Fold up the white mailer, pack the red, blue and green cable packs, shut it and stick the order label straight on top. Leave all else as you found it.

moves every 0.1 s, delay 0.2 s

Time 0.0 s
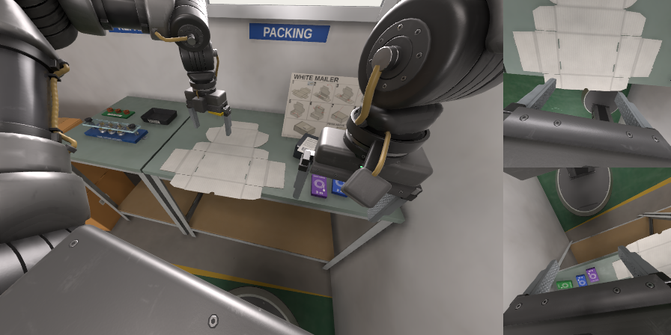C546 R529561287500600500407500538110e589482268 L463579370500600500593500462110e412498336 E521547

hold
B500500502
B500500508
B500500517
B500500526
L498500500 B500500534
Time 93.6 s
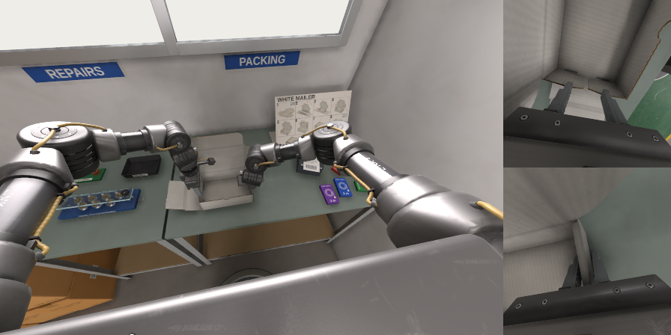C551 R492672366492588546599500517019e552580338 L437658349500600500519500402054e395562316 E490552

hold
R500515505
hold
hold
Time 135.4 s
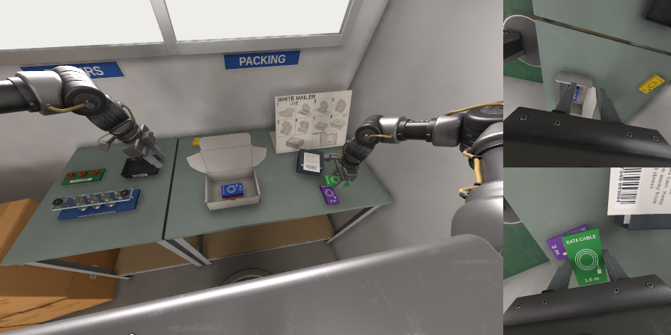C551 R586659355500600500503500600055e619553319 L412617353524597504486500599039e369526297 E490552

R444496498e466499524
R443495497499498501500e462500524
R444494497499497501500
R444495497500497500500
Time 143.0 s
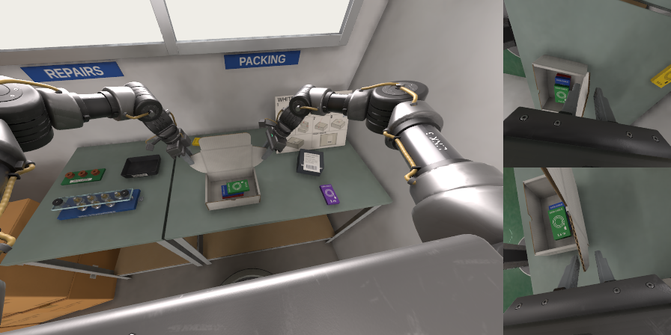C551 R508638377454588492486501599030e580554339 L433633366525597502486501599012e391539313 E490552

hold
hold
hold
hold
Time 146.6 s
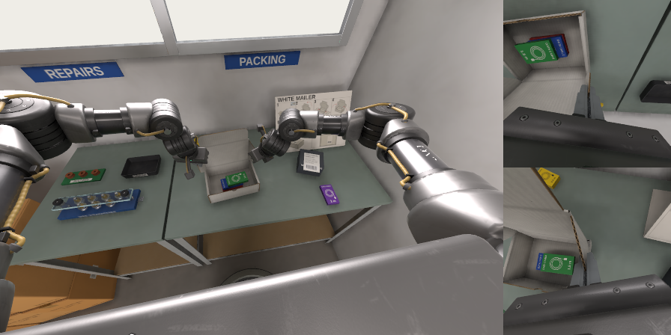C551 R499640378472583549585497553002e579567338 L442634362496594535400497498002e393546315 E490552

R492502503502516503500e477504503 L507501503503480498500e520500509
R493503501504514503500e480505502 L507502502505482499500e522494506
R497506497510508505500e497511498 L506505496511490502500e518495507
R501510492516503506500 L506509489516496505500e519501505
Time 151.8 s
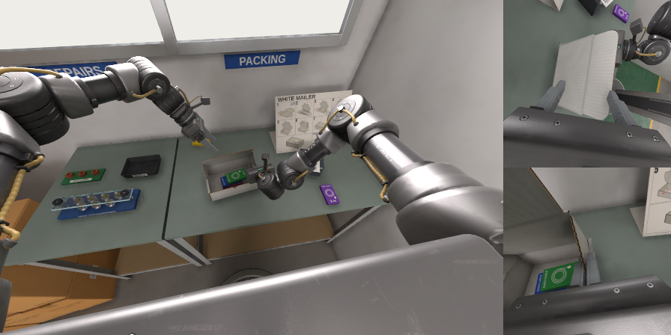C551 R497648373473547584595500531002e562565341 L463612367555583492527474407078e396540316 E490552

L502500502499499498500
hold
L500500500500500500500
L500502499
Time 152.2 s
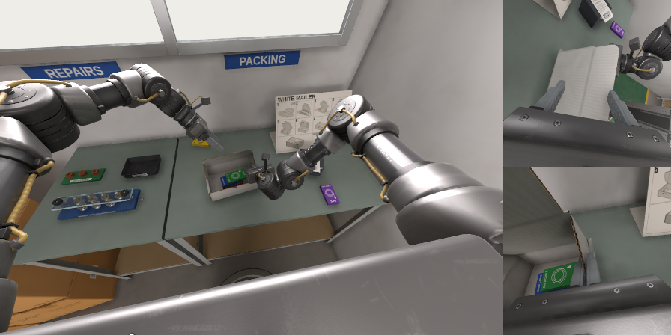C551 R497648373473547584595500531002e562565341 L465613368560580492530469410078e397543316 E490552

L501510496500501500500
L503519492500502500500
L505521489
L505518487
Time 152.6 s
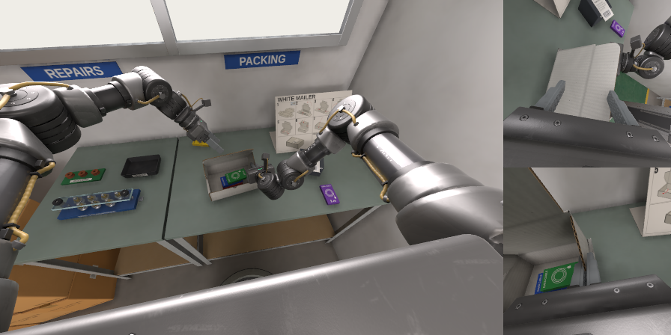C551 R497648373473547584595500531002e562565341 L466616366559580492529469409078e396545316 E490552

L504519487
L503522489
L502523493e498512499
Re505501500 L501525497e502511499
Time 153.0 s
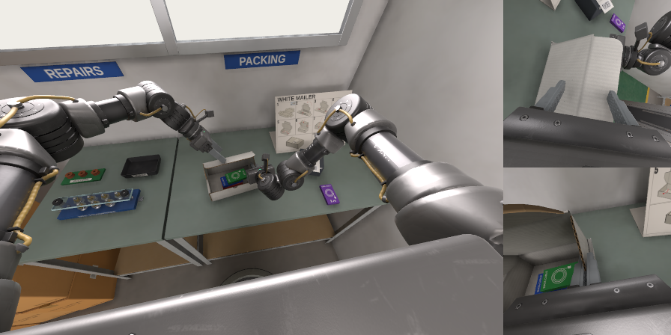C551 R497648374472546584595500531002e560564341 L467623362560580491528469409078e393551315 E490552

L499525502
L498524506501500500495
L496522510
L495520512
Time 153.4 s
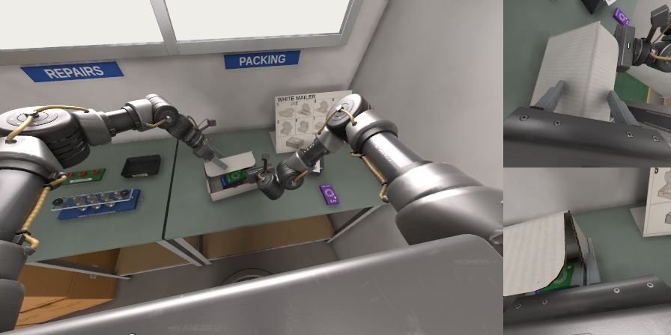C551 R497648374473546584595500531002e561564341 L467632362560579491528469409079e395555315 E490552

L497515508
L499509503
hold
L500503500500500501497
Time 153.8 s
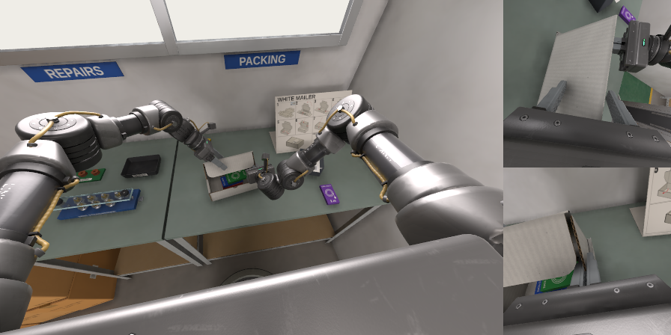C551 R497648373473547584595500531002e561564341 L466637365560579492528469409074e398558316 E490552

L500503500500500501496
hold
L500502499
hold
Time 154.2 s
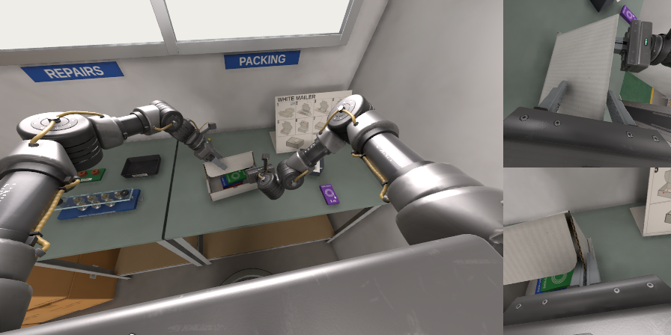C551 R497648374473547584595500531002e561564341 L466637366560580492528470409071e399558316 E490552

hold
R500500500500500500518 L500502499499500500503
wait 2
L500502499500500501497
hold
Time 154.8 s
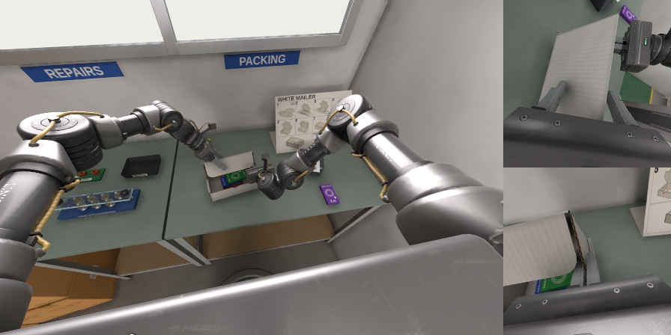C551 R497648374473547584595500531013e561564341 L466637365560580492528469409075e399558316 E490552

hold
R501499496500500500504
R504499490
R506499485e503507499
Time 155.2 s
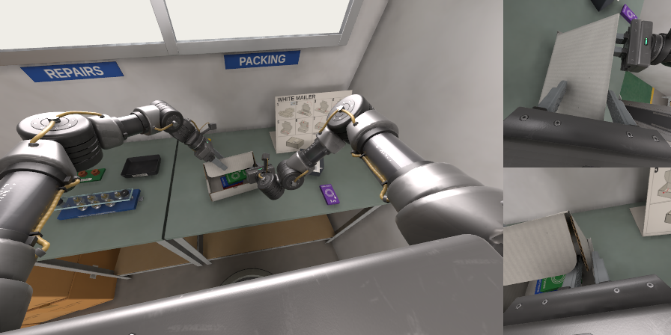C551 R497648373473547584595500531024e561564341 L466637365559580492528470409073e399558316 E490552

R506500483e514525494
R509501483e518539490
R510500484500500501500e511541488
R516499491500496501500e529531487
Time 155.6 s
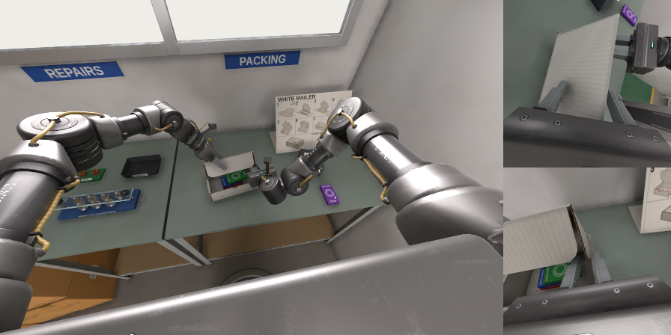C551 R499648367473547584595500531024e566572339 L467637365560580492528470409073e399558316 E490552

R525498502501488500500e561512485
R532496517502482500500e582491483
R535497529501480501500e580478480
R535499529498485503500e567482477 L501504498503500501500
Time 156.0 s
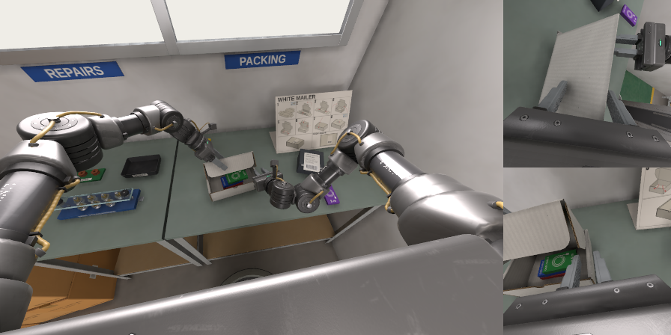C551 R507647365465547581592500540024e586578333 L467637365560580492528470409073e399558316 E490552

R533502518495494508500e553498473 L502509494509500503500
R530504506494502512500e542512471 L502513491514500505500
R526503498493508514500e533520470 L502514490516500505500
R525503495493511515500e526519473 L502514490516500505500
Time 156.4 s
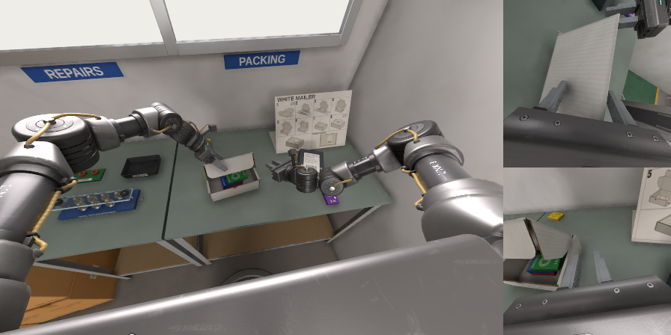C551 R520647374449546573584508554024e608576322 L467639364557582499529479407073e393559314 E490552

R523503494493511515500e519515478 L502515491516500505500
R522504494493511515500e515509483 L502516492515500506500
R522504495493511516500 L502516493515500506500
R522504494494511516503 L501517494515501505500
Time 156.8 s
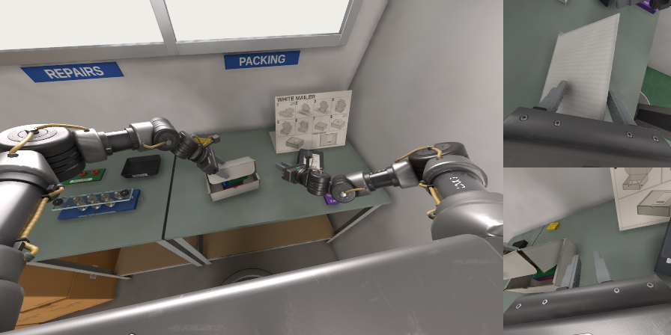C551 R530648372450542576587531539024e617582313 L468645360552584519530503405073e387563311 E490552

R523504494494510516500 L501518495516501505500
R523504493494510516500 L500514496508500503500
R522504494494510516500 L500508496495500499500
R522504494494510516500 L500504497484500495500
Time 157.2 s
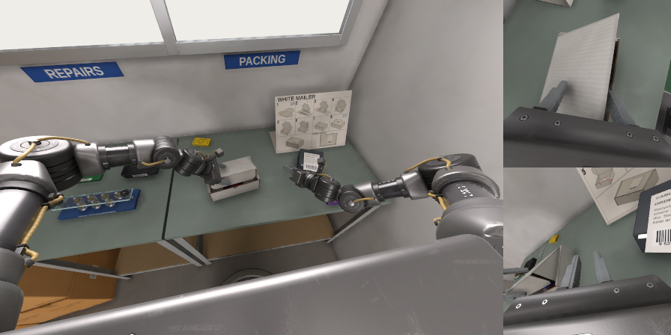C551 R539650369453538579582553523027e622585306 L469651358546580538529527408073e384569308 E490552

R522504494494509516500 L500503498480500494500
R522504494494509517500 L500504499480500495500e512495507
R523504494494509517500 L500507499483500495500e513499507
R523504494494509517500 L500511499488500497500
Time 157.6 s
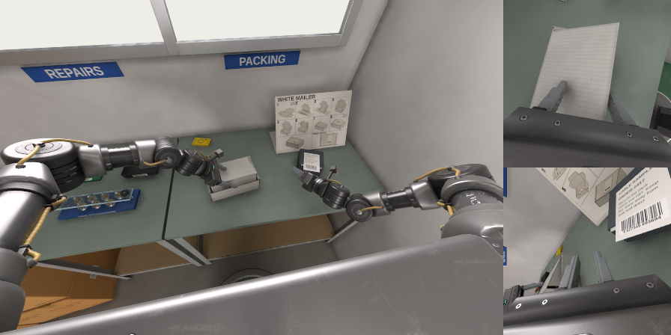C551 R548651366455534583569572508027e626587300 L469651357551583523530508405073e387567310 E490552

R523504495495509517500 L499516499
R522505495495509517500 L499516499496500500508
R522505495495508517500e505503491 L499513500
R522504495495508518500
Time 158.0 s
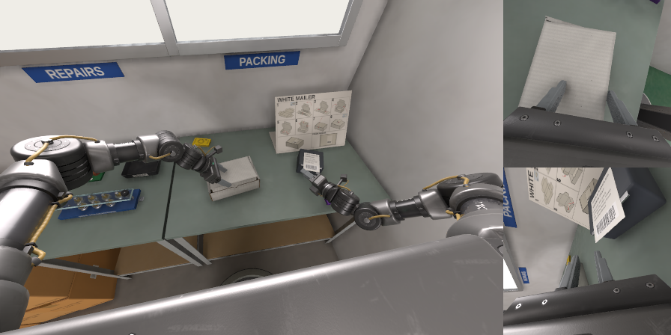C551 R557653364458530586550587494027e629588295 L469654357553583514530497405075e389569311 E490552

R522503495495507518500 L500503501
R522504494495507518503
R522504494496507518500
R522504494496507518500
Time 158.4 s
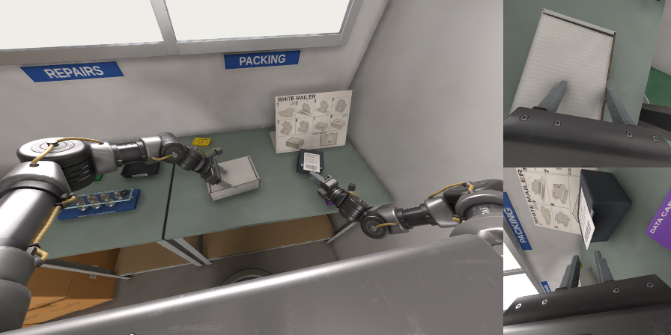C551 R566654361460526588525595484027e631589290 L469655357554584512530495405073e390569311 E490552

R523504494496507518500
R518502495497505514500
R509502497498503508500
hold
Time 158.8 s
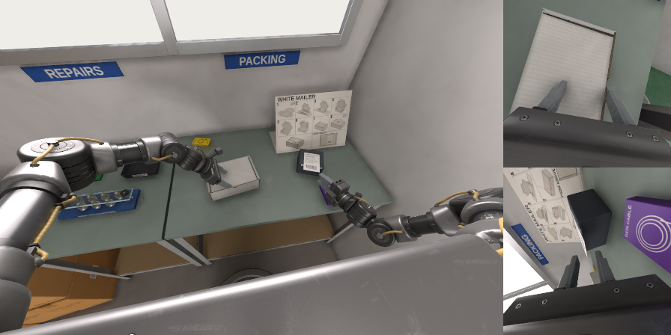C551 R576655358463521591498597477030e633590286 L469655357554584512530495405073e390569311 E490552

hold
hold
hold
hold
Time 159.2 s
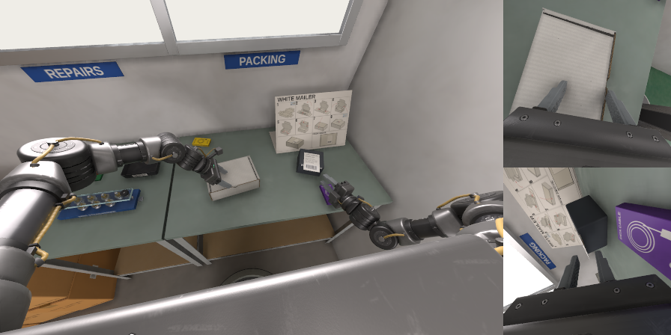C551 R577656358464520591494597476030e633590286 L469655357554584512530495405073e390569311 E490552

R492501515500499500497
R486501528500499500495
R486501530e488503517
R490501522
R493501516
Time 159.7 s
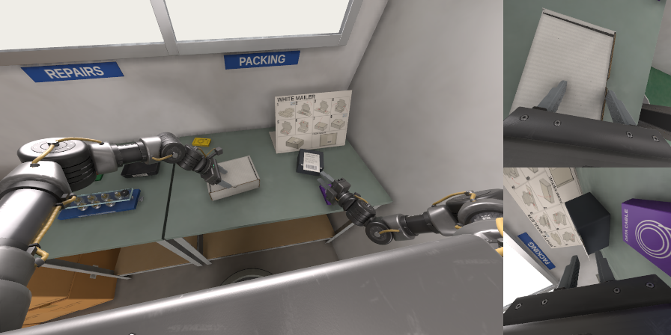C551 R573656365463519591494597477025e630592290 L469655357553584512530495405073e390569311 E490552

R495501513
R497500508
R499500503
hold
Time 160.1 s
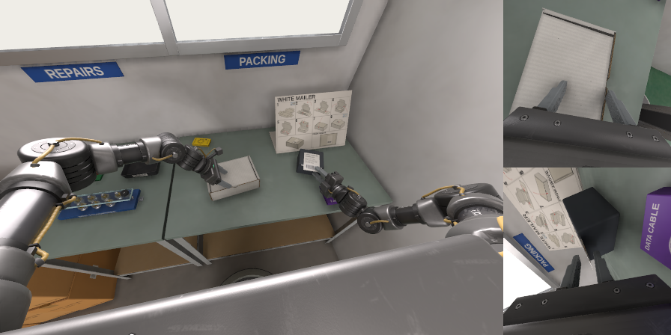C551 R571656371463520591494597477025e627592293 L469655357553584512530495405073e390570311 E490552

R500500500500500499475
hold
R500500500500500500500
hold
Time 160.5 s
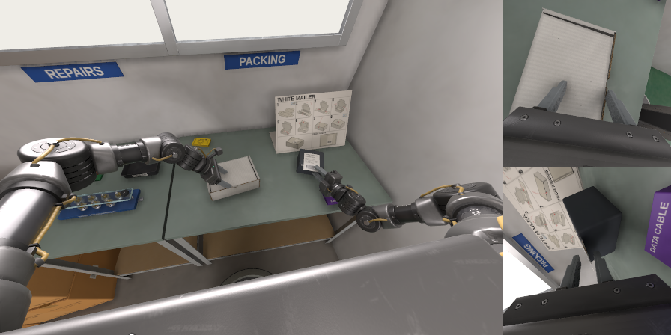C551 R571656371463520591495597477016e627592293 L469655357553584512530495405073e390570311 E490552

hold
hold
R498484490 L498491501498500503482
R494464481 L496482504498500506464
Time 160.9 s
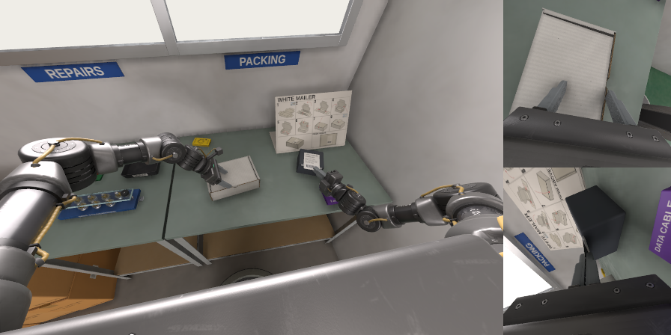C551 R571655372463518591494597478000e628593293 L469656357554584512530495405073e390570311 E490552

R486453473499498500500 L492478512499500508500
R478456474500497500500e514478495 L487484516500500509460
R463473483500494500500 L483490522500500509461
R450489493500491500500 L481494526500500509460
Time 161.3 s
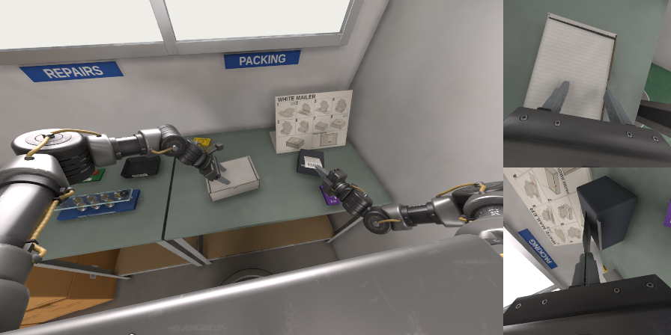C551 R567642364462520590495597476000e634583289 L467649360546588511530496405050e393562314 E490552

R443499499500489500500 L481496527499501508471
R442500498500489500500e478514522 L482494525500501508500
R442500496500489501500e476514523 L489495515500500505500
R442500496500489501500e474514523
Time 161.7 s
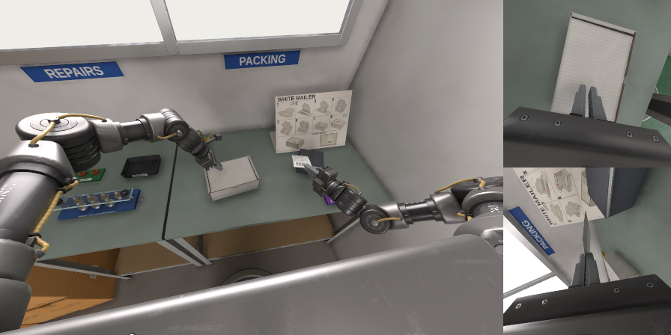C551 R547637361452520585498597476000e629587295 L459647370536593510529499404000e401556317 E490552

R442500497500490500500e473513522
R443501498500490499500e471511523
R442501498500489500500e469510523
R443501497500489500500e468509522
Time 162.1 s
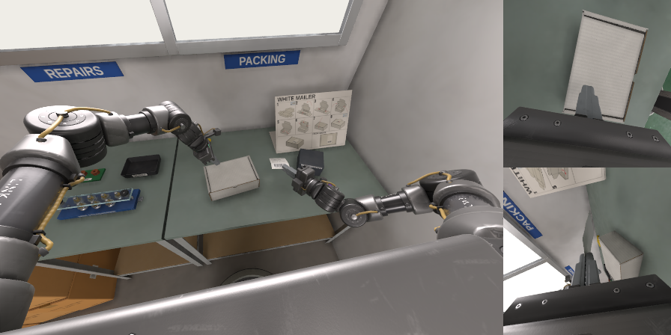C551 R523637360440520577501597476000e617593305 L458646373533594510530500405000e402556318 E490552

R443500497500489500500e466507522
R443501496500490500500e464506522
R443500497500490500500 L499500500
R447501497500490500500
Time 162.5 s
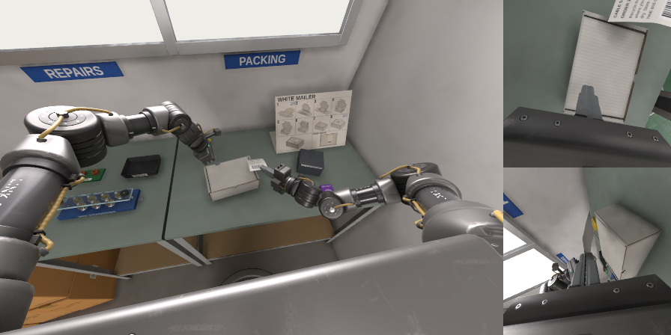C551 R500638360429520567505597477000e603596315 L458646373533594510530500405000e402556318 E490552

R465499498500493500500
hold
hold
R502500500
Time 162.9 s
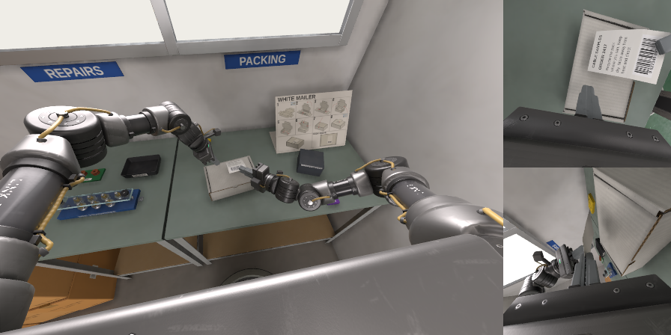C551 R483638359422520559507597477000e594597319 L458646373533594510530500405000e403556317 E490552

hold
R499509502 L505501502
R499523504 L514503506
R499530504e489513496 L523503509500500501500
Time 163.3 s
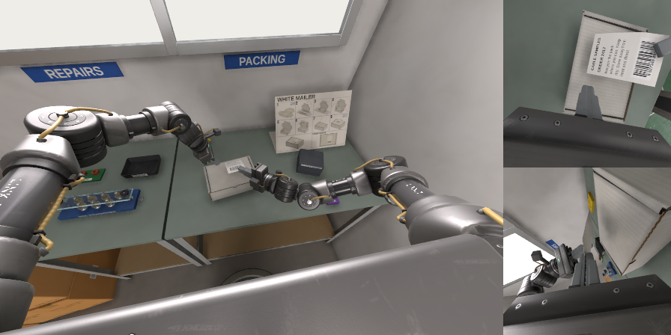C551 R483638359422520559507597477000e594598319 L457646373533594510530500405000e403556318 E490552

R500525503 L527503510
R501518502501500501500 L529509511
R500516500502500501500 L531520511
R500512500503500500500 L526525508
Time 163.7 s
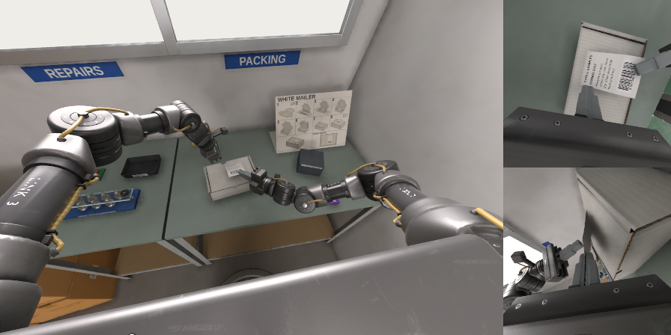C551 R482648361421519559507597477000e590603317 L466647376532594510530500405000e415558320 E490552

R500507500 L514522504
L503515502
hold
hold
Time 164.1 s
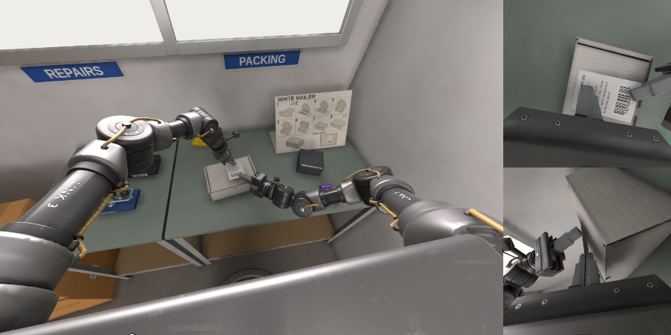C551 R482653361421517559507598480000e588605316 L475656379532594510530500405000e426565320 E490552

L499504500
hold
R499500500499499500513
hold
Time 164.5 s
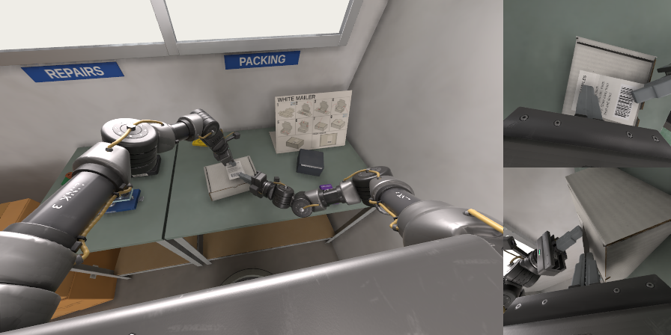C551 R482653361422518560507598480000e588606316 L475656379532594510530500405000e427565320 E490552

hold
R500500500
R503500498
R518499489
